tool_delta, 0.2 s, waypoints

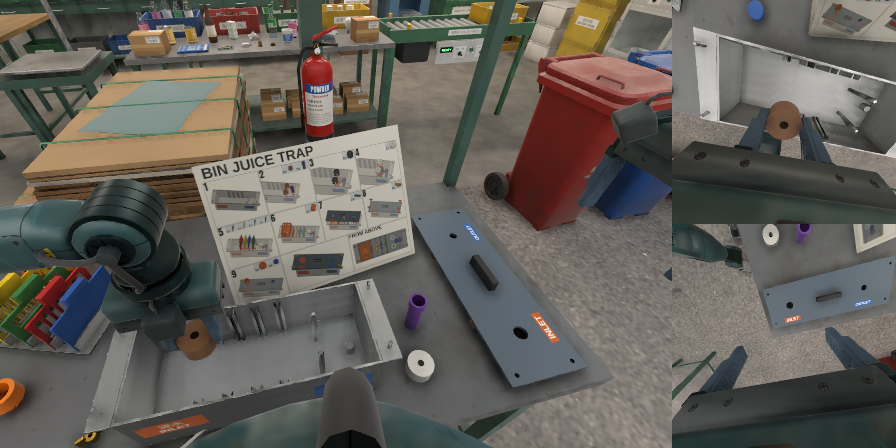R 344 256 257, 0 100 0, -22 0 98, 110. L -189 397 197, -1 100 0, 97 1 23, 43. Base. Camera 573, 0 69 72, 100 0 0

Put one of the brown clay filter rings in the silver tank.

R500500500500500500500 L491553506499500500490 B500500500
